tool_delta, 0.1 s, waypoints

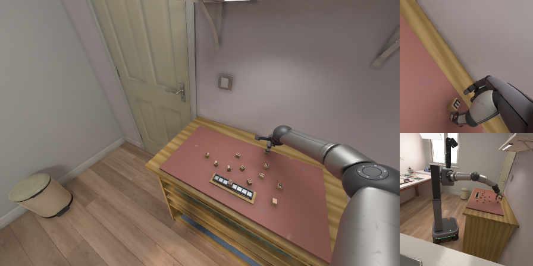R 354 533 510, 0 100 0, 42 0 91, 28, tips 13 11 105, 13 68 106, 6 37 62, -8 34 55. Base. Head 0 40. Camera 1442, 0 64 76, 100 0 0

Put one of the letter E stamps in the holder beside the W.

R500500515500500500488t500509500i500488500m500500500r500500500 B499500500 E500500
